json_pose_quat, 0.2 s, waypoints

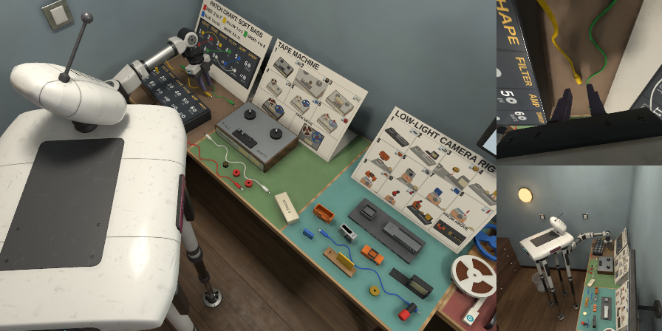R 788 -210 59, -16 -22 -96, 82 -58 0, 28. Base. Camera -401 -349 1129, 58 -2 -82, -5 -100 -1
{"arm": {"position": [0.788, -0.210, 0.059], "rotation": [0.063, 0.880, 0.455, -0.121], "gripper": 0.028}, "base": [0.000, 0.000, 0.000]}

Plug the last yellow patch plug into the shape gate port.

{"arm": {"position": [0.788, -0.208, 0.028], "rotation": [0.061, 0.863, 0.490, -0.107]}}
